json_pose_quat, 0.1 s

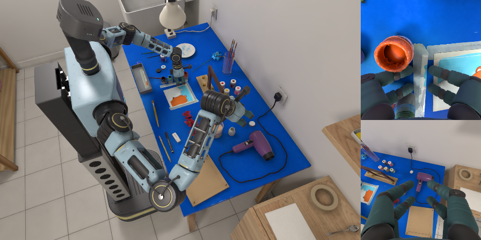R 520 -299 441, 62 17 -77, 26 -96 -1, 24, tips 19 -20 131, 19 20 131, -19 20 131, -19 -20 131. L 472 317 -5, -1 -12 -99, -8 -99 12, 24, tips 19 20 109, 19 -20 109, -19 -20 109, -19 20 109. Base. Camera 161 -730 1185, 15 54 -83, 94 -34 -5
{"right": {"position": [0.520, -0.299, 0.441], "rotation": [0.049, -0.932, -0.123, -0.337], "gripper": 0.024, "thumb": [0.019, -0.020, 0.131], "index": [0.019, 0.020, 0.131], "middle": [-0.019, 0.020, 0.131], "ring": [-0.019, -0.020, 0.131]}, "left": {"position": [0.472, 0.317, -0.005], "rotation": [0.059, 0.998, -0.038, -0.003], "gripper": 0.024, "thumb": [0.019, 0.020, 0.109], "index": [0.019, -0.020, 0.109], "middle": [-0.019, -0.020, 0.109], "ring": [-0.019, 0.020, 0.109]}, "base": [0.000, 0.000, 0.000]}

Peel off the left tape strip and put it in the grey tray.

{"right": {"middle": [-0.019, 0.019, 0.131]}, "left": {"position": [0.473, 0.317, -0.007], "rotation": [0.001, 0.999, -0.038, -0.002], "thumb": [0.019, 0.019, 0.110], "index": [0.019, -0.019, 0.109], "middle": [-0.019, -0.022, 0.110], "ring": [-0.019, 0.019, 0.110]}}
